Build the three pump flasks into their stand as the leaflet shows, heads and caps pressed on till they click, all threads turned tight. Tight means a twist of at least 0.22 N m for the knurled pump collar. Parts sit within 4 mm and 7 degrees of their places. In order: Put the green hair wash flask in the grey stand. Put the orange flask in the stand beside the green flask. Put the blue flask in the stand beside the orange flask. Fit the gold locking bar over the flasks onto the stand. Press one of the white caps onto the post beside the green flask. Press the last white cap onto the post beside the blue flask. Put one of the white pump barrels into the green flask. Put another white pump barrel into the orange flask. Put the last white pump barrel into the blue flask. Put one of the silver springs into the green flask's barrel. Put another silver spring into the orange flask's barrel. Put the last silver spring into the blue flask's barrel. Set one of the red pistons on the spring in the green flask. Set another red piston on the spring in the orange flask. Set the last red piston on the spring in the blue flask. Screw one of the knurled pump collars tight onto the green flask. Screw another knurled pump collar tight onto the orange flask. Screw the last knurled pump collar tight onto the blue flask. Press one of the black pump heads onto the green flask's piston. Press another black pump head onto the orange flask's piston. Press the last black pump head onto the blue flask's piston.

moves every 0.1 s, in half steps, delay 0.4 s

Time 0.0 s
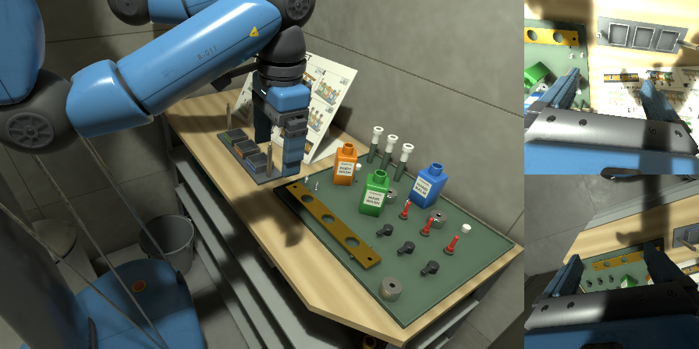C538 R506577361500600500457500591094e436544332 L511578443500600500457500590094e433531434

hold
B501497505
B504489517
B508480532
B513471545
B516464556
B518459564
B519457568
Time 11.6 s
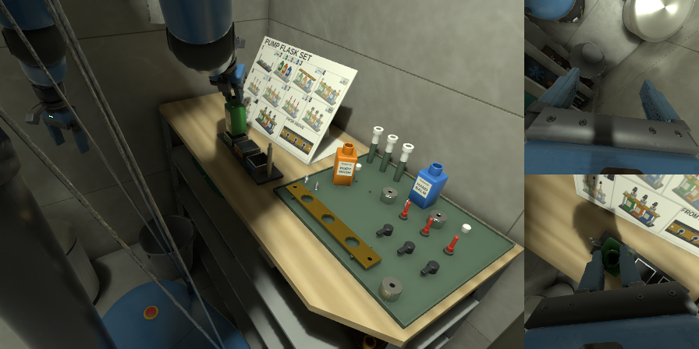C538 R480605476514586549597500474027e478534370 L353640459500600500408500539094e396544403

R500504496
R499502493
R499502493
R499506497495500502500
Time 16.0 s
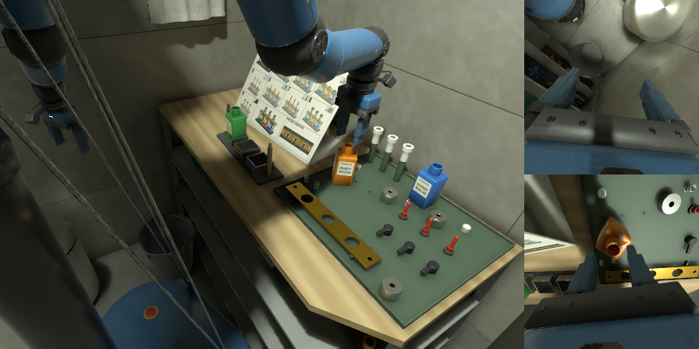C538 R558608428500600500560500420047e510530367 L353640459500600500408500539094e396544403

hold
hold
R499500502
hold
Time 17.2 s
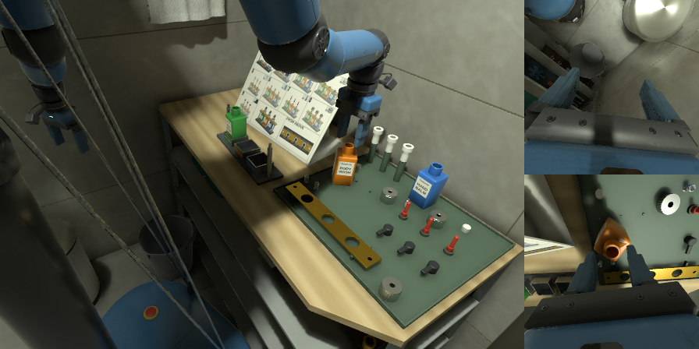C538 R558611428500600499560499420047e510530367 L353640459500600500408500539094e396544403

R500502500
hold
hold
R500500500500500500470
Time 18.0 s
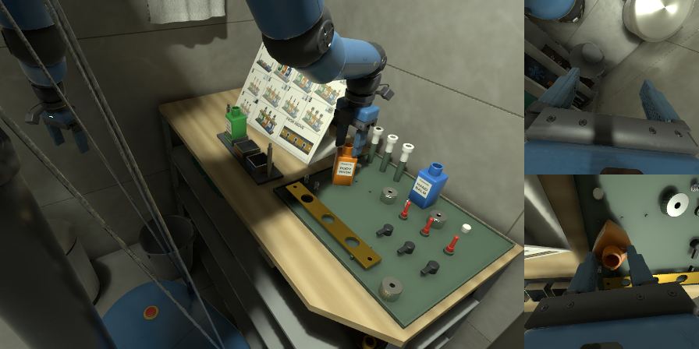C538 R558616428500600499560499420047e512529369 L353640459500600500408500539094e396544403

hold
hold
hold
R497474501502502501500
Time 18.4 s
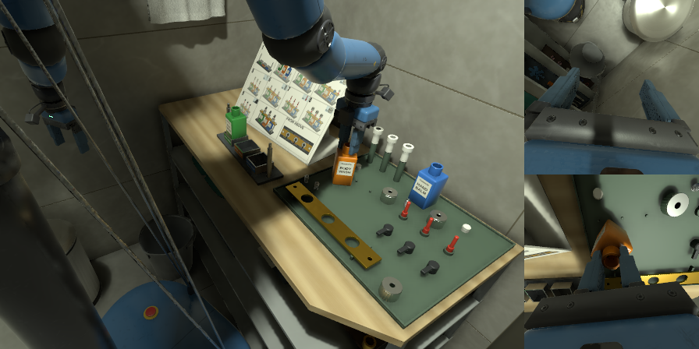C538 R558616428500600499560499420027e512529369 L353640459500600500408500539094e396544403

R492446502502504501500
R471426511500510500500
R448418523500518500500
R426430534500528500500
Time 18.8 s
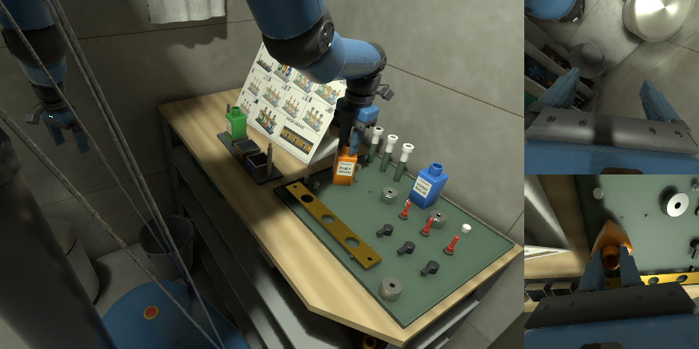C538 R557613428500600500560500420027e511530368 L353640459500600500408500539094e396544403

R407452542499534502500
R399474548499538502500
R397492547499540502500
R404502544499538502500
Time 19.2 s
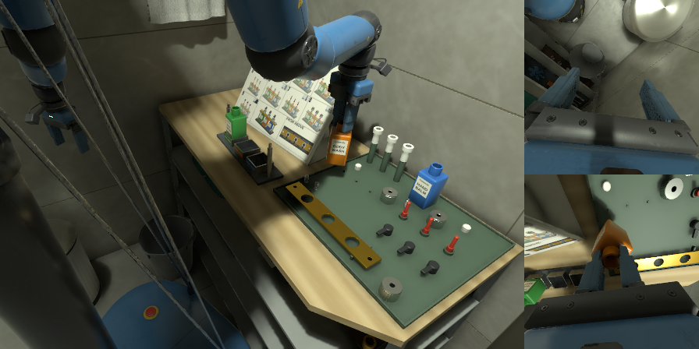C538 R547597432501600501548500412027e504533365 L353640459500600500408500539094e396544403

R409508543500534500500
R404518544502536501500
R397528547502540501500
R396532549500540500500
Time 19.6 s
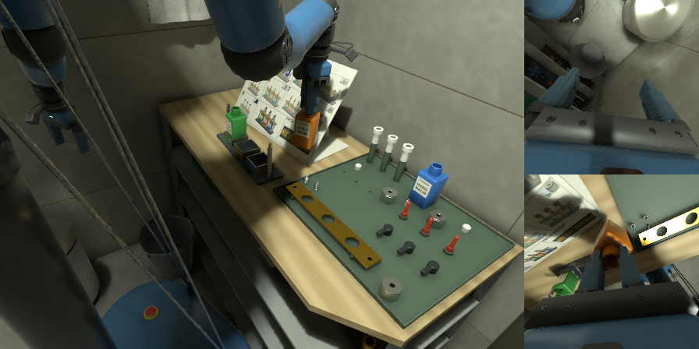C538 R525594443500600500520500402027e496534368 L353640459500600500408500539094e396544403

R400534547499538502500
R422528536502530501500
R447520525502520501500
R474510513502512501500
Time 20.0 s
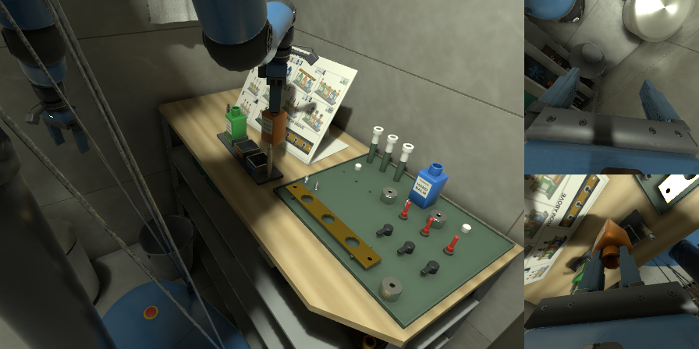C538 R503600453501600500491500400027e489531375 L353640459500600500408500539094e396544403

R494502503
hold
hold
R503504499502500508500
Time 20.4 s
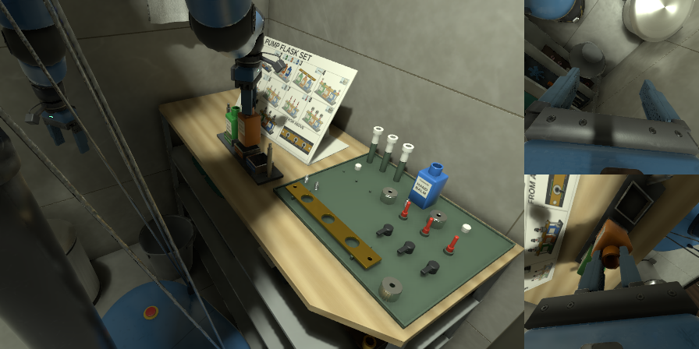C538 R490605459500600500474500403027e485527381 L353640459500600500408500539094e396544403

R505508496503500515500
R507510495505500516500
R511508497504500514500
R508508498502500508500
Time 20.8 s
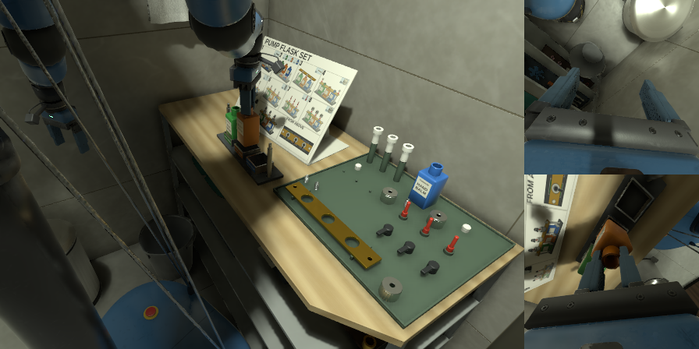C538 R490605459498600501474500403027e485528381 L353640459500600500408500539094e396544403

R503506499
R501506498
R503502499
R505500498
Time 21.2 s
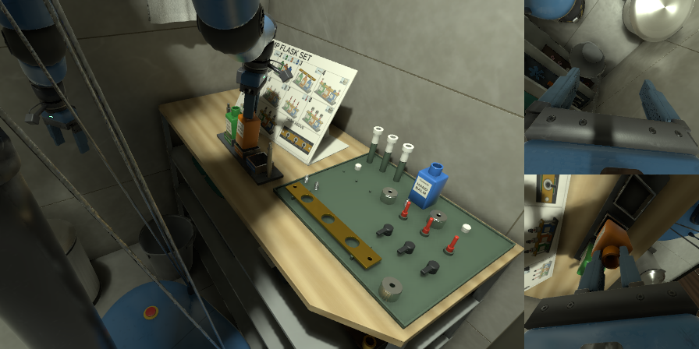C538 R492608458488599503474500404027e488528380 L353640459500600500408500539094e396544403

R506502497
R501506498499500497500
R495510502498500492500
R489514503495500485500
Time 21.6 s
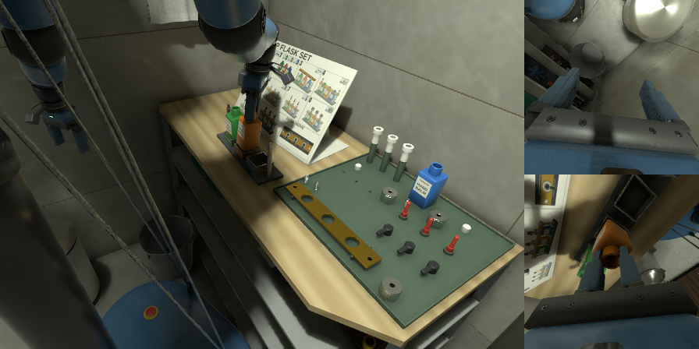C538 R493609458488599503474500403027e489528380 L353640459500600500408500539094e396544403

R486518504495498485500
R487518502495498488500
R490516501498500492500
R496512500500500496500
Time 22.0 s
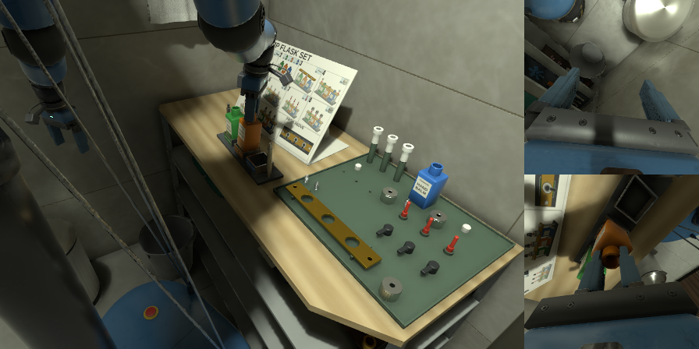C538 R492611458493600502474500404027e487527382 L353640459500600500408500539094e396544403

R498508499
hold
hold
R500500500500500500512
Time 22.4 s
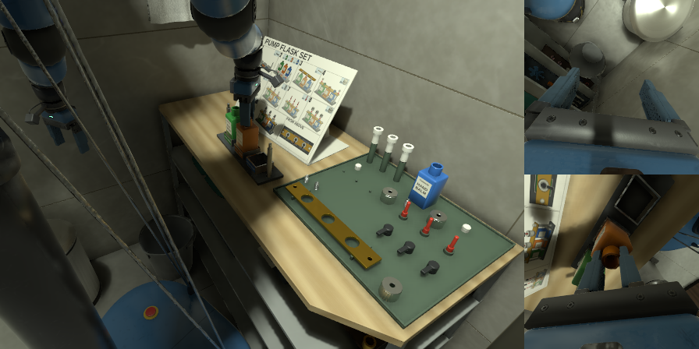C538 R490615459500600500474500403027e485525385 L353640459500600500408500539094e396544403

hold
R500500500
hold
R500496500
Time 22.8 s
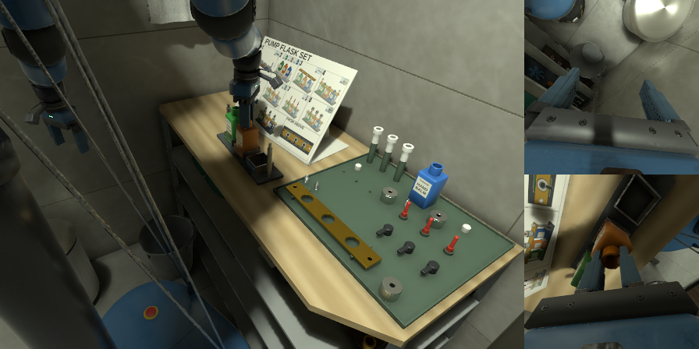C538 R490615459500600500474500403027e485524385 L353640459500600500408500539094e396544403

R501474498
R507454495498500499508
R533446487498496496500
R562450471498492495500
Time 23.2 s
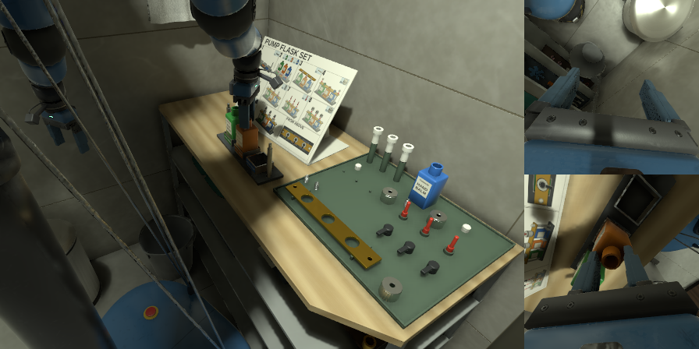C538 R490615459500600500474500403039e485524385 L353640459500600500408500539094e396544403

R591466457499488490500
R611482450498486487500
R619494448496486486500
R619502448496486486500
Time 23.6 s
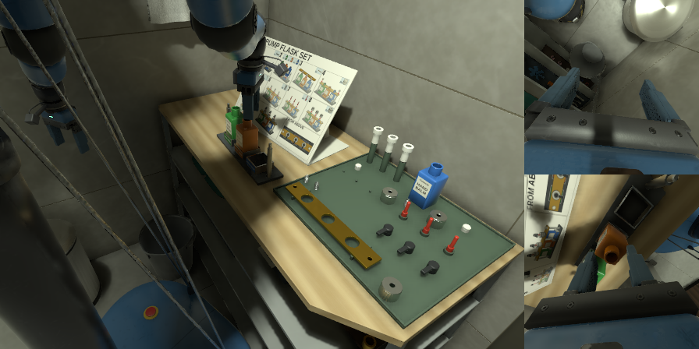C538 R497604456502600500477500403047e487529378 L353640459500600500408500539094e396544403

R619506448498486487500
R617506447499484486500
R617504447499484486500
R619504448499486486500
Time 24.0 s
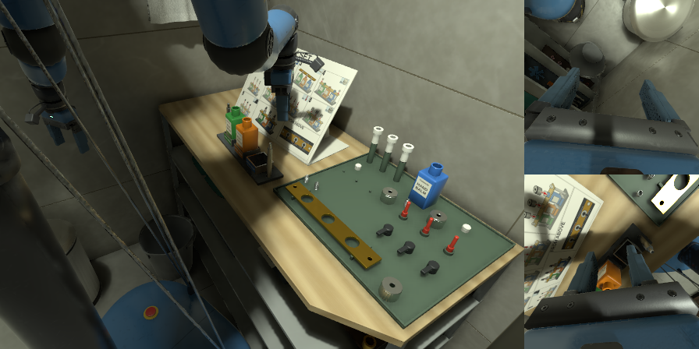C538 R522602445511599499488500401047e493534369 L353640459500600500408500539094e396544403

R619504448499486486500
R619506448499486486500
R619506448502484485500
R618504450502484485500
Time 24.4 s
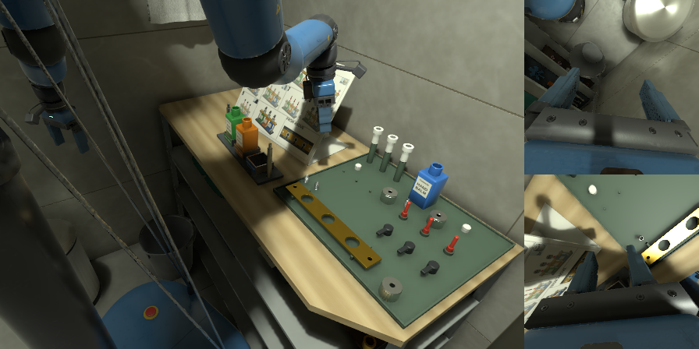C538 R548603433521598500499500400047e499535363 L353640459500600500408500539094e396544403

R618502450502486485500
R618502450502486485500
R615504451503486486500
R609504454502486488500
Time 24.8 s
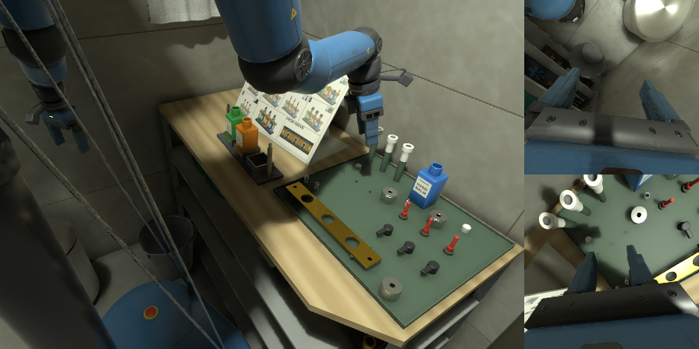C538 R574605422531595503511500401047e506535359 L353640459500600500408500539094e396544403

R587504464501488489500
R562502476502492492500
R533500487
hold
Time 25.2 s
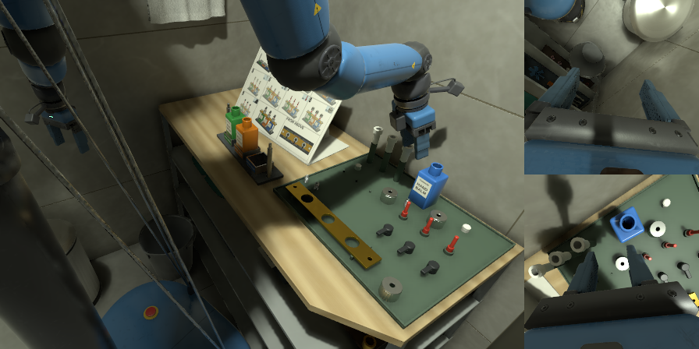C538 R600606411539592509522500402047e516532357 L353640459500600500408500539094e396544403

R499498502499500497500
R497500501
hold
R500502500
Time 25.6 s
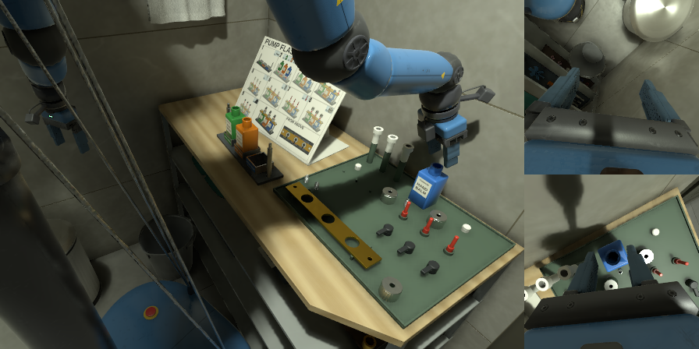C538 R608606407541590511525500403047e521529357 L353640459500600500408500539094e396544403

R500512500
R500526500
R500532500
R500528500
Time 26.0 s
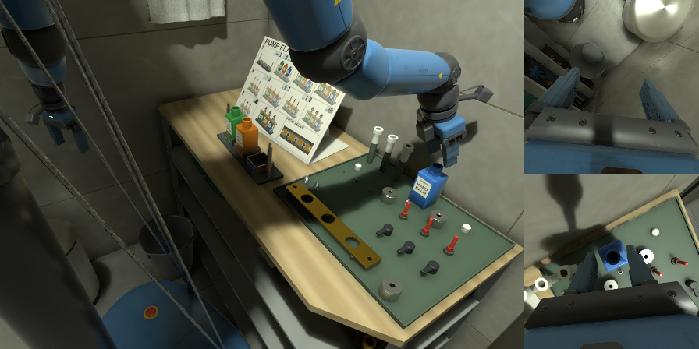C538 R608606407542590511525500403047e521530357 L353640459500600500408500539094e396544403

R500518500
R500510500
hold
hold
